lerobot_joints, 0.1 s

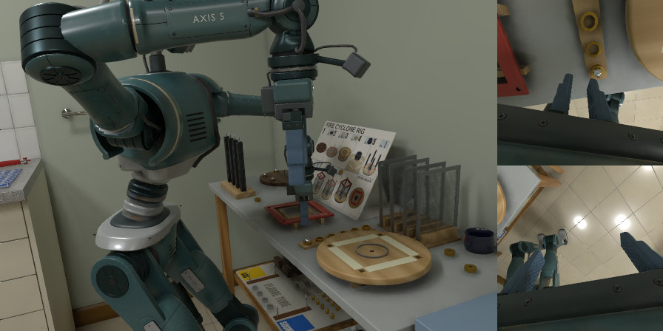R joints -11 117 19 100 117 -92 18, 386 -430 1110, 0 0 -100, 0 -100 0, 110. L joints 81 36 -105 116 -106 76 89, 362 115 820, 0 1 -100, 10 -99 -1, 22. Torso joints 381. Base. Camera 420 -1011 1251, -17 96 -23, 98 16 -8
{"right_j1.pos": -10.5, "right_j2.pos": 116.8, "right_j3.pos": 19.5, "right_j4.pos": 99.9, "right_j5.pos": 117.2, "right_j6.pos": -92.4, "right_j7.pos": 17.5, "right_grip.pos": 100, "left_j1.pos": 80.7, "left_j2.pos": 36.5, "left_j3.pos": -104.8, "left_j4.pos": 116.2, "left_j5.pos": -106.2, "left_j6.pos": 75.7, "left_j7.pos": 88.6, "left_grip.pos": 20, "t1.pos": 381.4, "forward.pos": 0.0, "left.pos": 0.0, "turn_left.pos": 0.0}

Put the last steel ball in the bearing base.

{"right_j1.pos": -10.5, "right_j2.pos": 116.8, "right_j3.pos": 19.5, "right_j4.pos": 100.0, "right_j5.pos": 117.3, "right_j6.pos": -92.4, "right_j7.pos": 17.6, "right_grip.pos": 100, "left_j1.pos": 79.2, "left_j2.pos": 30.6, "left_j3.pos": -104.1, "left_j4.pos": 112.0, "left_j5.pos": -106.4, "left_j6.pos": 76.1, "left_j7.pos": 92.0, "left_grip.pos": 20, "t1.pos": 381.2, "forward.pos": 0.0, "left.pos": 0.1, "turn_left.pos": 0.0}
